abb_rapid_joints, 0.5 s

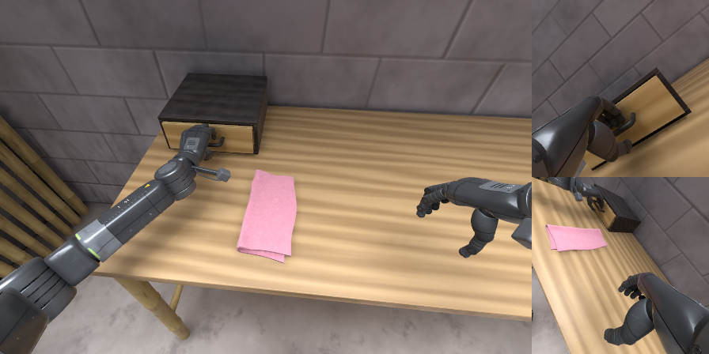R joints 69 85 -61 133 78 -60 22, 378 -278 162, 0 0 -100, 88 47 0, 73, tips 15 3 124, 21 90 125, 4 91 125, -12 91 122, -27 91 109. L joints 41 35 -45 86 -19 -35 69, 680 231 67, 68 0 -73, -73 0 -68, 33, tips 15 -23 124, 21 -71 126, 4 -70 125, -12 -71 121, -27 -73 109. Torso joints 266. Base. Head 6 43. Camera 105 7 556, 68 7 -73, 10 -100 -1
T_ROB_R: MoveAbsJ [68.9,84.9,-61.1,132.8,78.0,-60.0,22.2], vmax, fine, tool0;
T_ROB_R: g_MoveTo 72.5;
T_ROB_R: Set_thumb [14.9,3.0,124.3];
T_ROB_R: Set_index [21.1,90.3,125.3];
T_ROB_R: Set_middle [3.9,90.8,125.0];
T_ROB_R: Set_ring [-12.2,90.9,121.6];
T_ROB_R: Set_little [-26.9,90.6,108.7];
T_ROB_L: MoveAbsJ [40.8,34.7,-44.8,86.0,-18.7,-35.0,69.1], vmax, fine, tool0;
T_ROB_L: g_MoveTo 32.6;
T_ROB_L: Set_thumb [15.2,-22.9,124.3];
T_ROB_L: Set_index [20.9,-70.9,125.5];
T_ROB_L: Set_middle [4.0,-70.1,125.4];
T_ROB_L: Set_ring [-12.1,-71.1,121.5];
T_ROB_L: Set_little [-27.3,-73.3,109.3];
Set_torso [266.1];
Set_base [0.0,0.0,0.0];
Set_head [5.6,43.0];

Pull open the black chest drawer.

T_ROB_R: g_MoveTo 72.7;
T_ROB_R: Set_thumb [15.0,3.9,124.2];
T_ROB_R: Set_index [21.0,91.1,125.2];
T_ROB_R: Set_middle [4.0,91.0,125.0];
T_ROB_R: Set_ring [-12.1,91.8,121.5];
T_ROB_R: Set_little [-27.2,92.6,108.5];
T_ROB_L: MoveAbsJ [41.0,34.6,-44.8,85.6,-18.6,-34.9,69.1], vmax, fine, tool0;
T_ROB_L: g_MoveTo 22.2;
T_ROB_L: Set_thumb [15.2,-27.9,124.3];
T_ROB_L: Set_index [20.9,-63.8,125.6];
T_ROB_L: Set_middle [4.3,-65.5,124.9];
T_ROB_L: Set_ring [-12.1,-65.2,121.5];
T_ROB_L: Set_little [-27.3,-67.2,109.3];
Set_base [0.0,0.1,0.0];
Set_head [5.8,43.0];
